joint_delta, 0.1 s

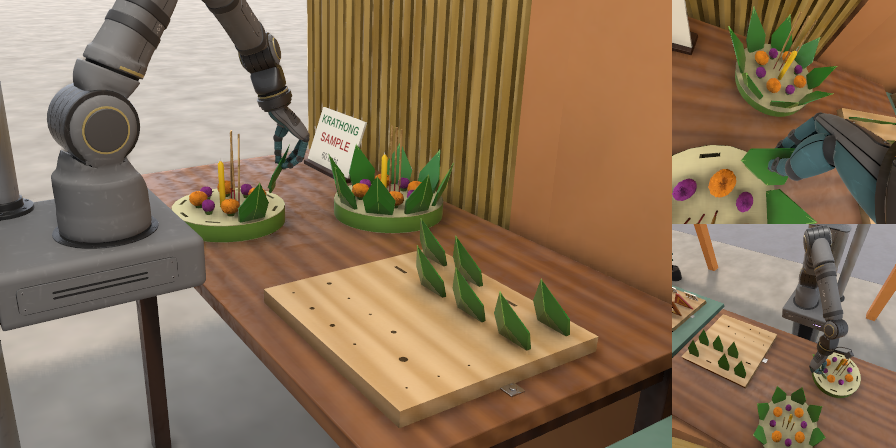R joints -5 26 28 106 -36 44 96, 453 203 114, -21 32 -92, 74 -57 -36, 2, tips 13 31 105, 18 46 106, 4 46 106. Torso joints 558. Base. Camera -148 -1013 507, 48 80 -36, 86 -51 0

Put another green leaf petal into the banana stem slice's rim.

R499501499503498495502498t501509497i499493498m500496498 B500500500
